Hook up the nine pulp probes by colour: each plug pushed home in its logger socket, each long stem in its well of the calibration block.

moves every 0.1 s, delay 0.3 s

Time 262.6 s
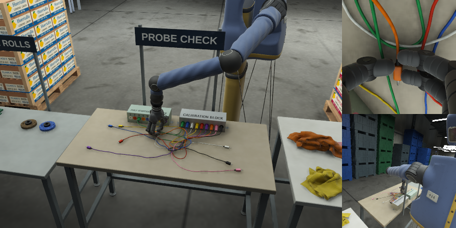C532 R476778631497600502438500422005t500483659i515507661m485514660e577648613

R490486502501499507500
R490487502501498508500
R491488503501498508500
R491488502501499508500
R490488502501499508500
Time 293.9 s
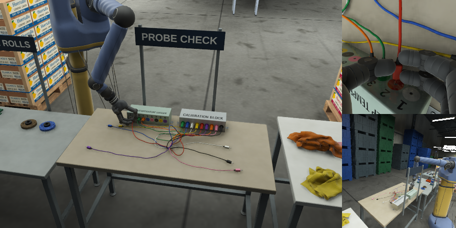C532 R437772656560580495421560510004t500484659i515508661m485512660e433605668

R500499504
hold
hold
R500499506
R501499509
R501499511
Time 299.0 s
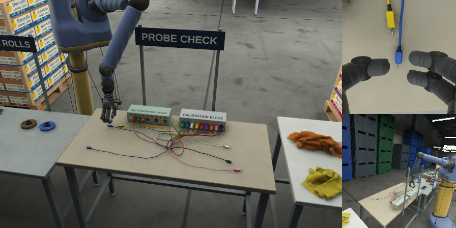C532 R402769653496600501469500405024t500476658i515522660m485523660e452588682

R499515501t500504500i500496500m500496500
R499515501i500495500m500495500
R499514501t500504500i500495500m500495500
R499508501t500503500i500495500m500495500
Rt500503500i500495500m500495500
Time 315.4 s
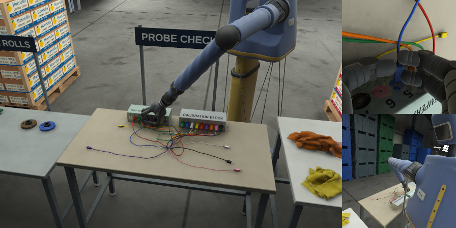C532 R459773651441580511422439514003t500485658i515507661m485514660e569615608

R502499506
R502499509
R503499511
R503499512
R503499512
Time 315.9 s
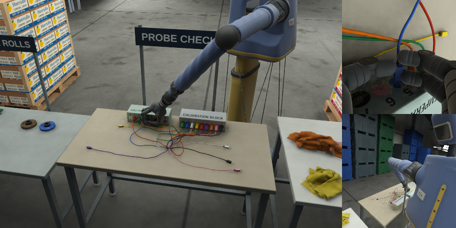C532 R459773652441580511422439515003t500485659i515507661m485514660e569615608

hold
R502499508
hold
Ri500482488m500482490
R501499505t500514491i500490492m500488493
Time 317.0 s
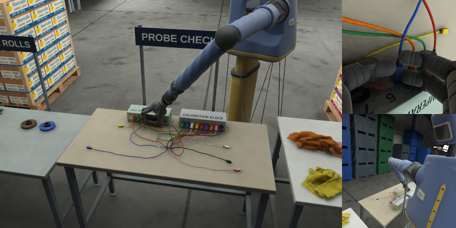C532 R460773653441580512422439515011t500482658i515514659m485517659e569615608

R501497500t500501499
R504489496
R508480489499501500500t500501500m500499500
R509477479499504498500m500498500
R507478470499507497500m500497500
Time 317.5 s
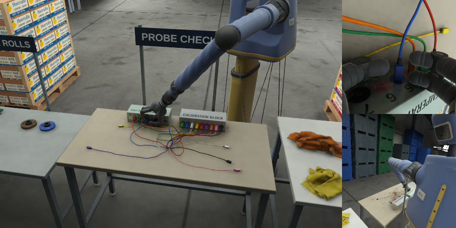C532 R460772653441580512422440515026t500475659i515523660m485525660e570614608

R504478458499509496500
R504478451499511495500
R507479449498513494500
R511481450498513494500
R516485452498513495500
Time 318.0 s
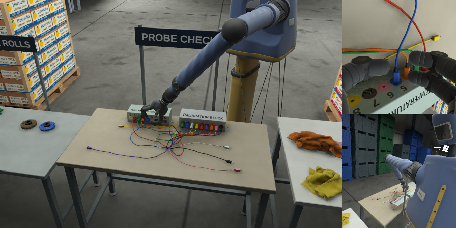C532 R463761637446583517421444524024t500476659i515522660m485523660e578602602

R522488454497513495500
R528491455497512495500
R532494457497512495500
R534496458497512495500
R536498461496513495500
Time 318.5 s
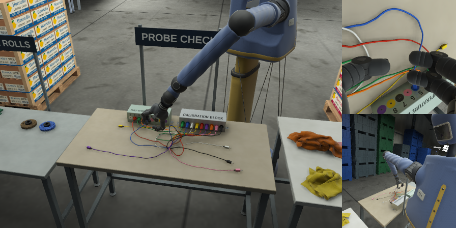C532 R472753610460588524425453546023t500476659i515522660m485522660e584593600

R538499463496513496500
R540500467496512496500
R543501470495512496500
R545502473495512496500
R547504476495512497500
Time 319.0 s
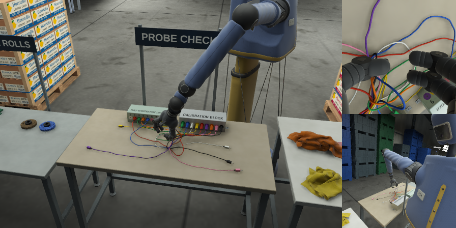C532 R492752588473593527434462565023t500476659i515522660m485522660e586586601

R549506479495512497500
R550507481495513497500
R551506482494513497500
R551506482494512497500
R551506481494512497500
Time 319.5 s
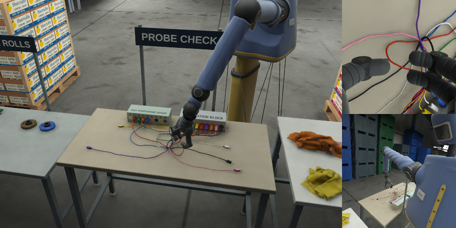C532 R518755573484596523450472582023t500476659i515522660m485522660e587580602

R550506481494512497500
R550506482495512497500
R550507482495512497500
R551507482494513497500
R551506482494513498500
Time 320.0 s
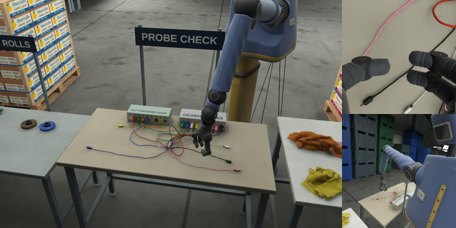C532 R546759562493599515469483594023t500476659i515522660m485522660e586577603

R551506481494512498500
R551506482494512497500
R550506483495512497500e495517498
R542505486496510498500
R531503489496507498500
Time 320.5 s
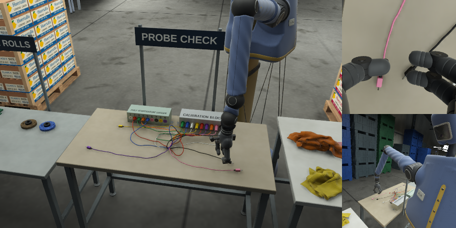C532 R574763551500600506492494599023t500476659i515522660m485522660e583579604

R517501495497504499500
hold
hold
hold
hold
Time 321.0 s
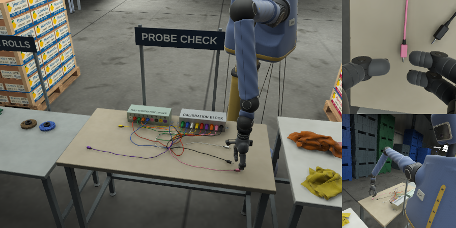C532 R591766544503600500506500600023t500476659i515522660m485522660e583582604

hold
hold
R499498502
hold
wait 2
R502511505500496500500
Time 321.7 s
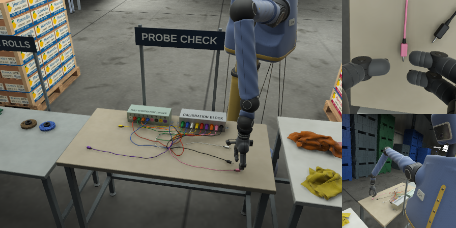C532 R591766544503600500506500600023t500476659i515522660m485522660e583582604

R503523509500493499500
R502525508500494500500
R500520504500496500500
R499516503
R497513503t500504500i500496500m500496500
R491506501i500495500m500495500
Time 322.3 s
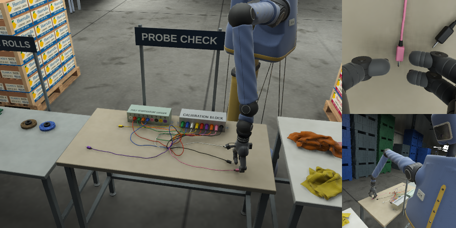C532 R592775546503600500498500600023t500476659i515522660m485522660e581591603

R486501501t500504500m500495500
R490498501t500503500i500495500m500495500
Rt500503500i500495500m500495500
Rt500503500i500495500m500495500
Rt500504500i500495500m500495500
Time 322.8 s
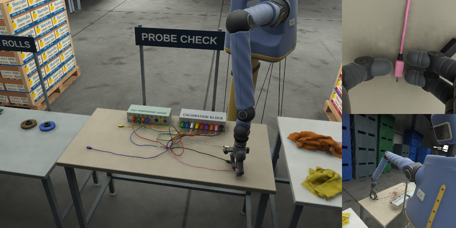C532 R587780547504600501497500600015t500480659i515518660m485518660e579595603

Rt500499499i500495500m500499499
Ri500495500
Ri500495500m500500499
Ri500495500
Ri500495500
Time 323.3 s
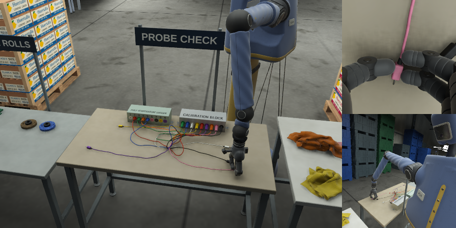C532 R587780547504600500497500600008t500482659i515511660m485514661e579595603

Rt500501500i500494499
Rt500506498i500496497m500496498
R499492502500499500500t500514493i500491493m500490495
R496481503t500521488i500486489m500484491
R488471505501497500500t500521488i500484489m500483491
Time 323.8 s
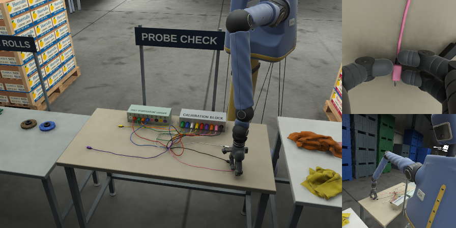C532 R587780547504600500497500600007t500481658i515506661m485514660e579595603

R474465508503493500500i500483489
R464465512505489500500t500520487m500483491
R458468514506488501500t500521487
R455475516506488502500i500482488
R453482518505489502500
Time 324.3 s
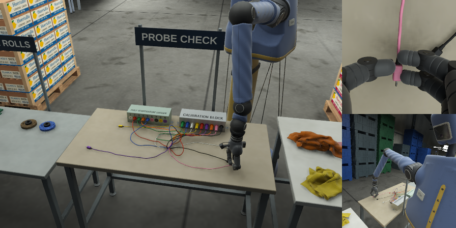C532 R579768549503600504490497599003t500484658i515507661m485513660e584581603

R451487519505489502500
R450490520505488503500
R449492521505488503500
R449492522505488503500
R450492521505488503500
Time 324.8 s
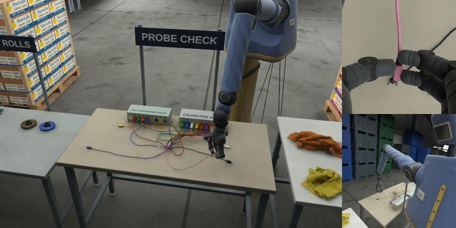C532 R554758558498599513468487594003t500484659i515507661m485513660e587575603

R450492521505489503500
R450492521505489503500
R450492521505488504500
R450491521505488504500
R450491521505488503500
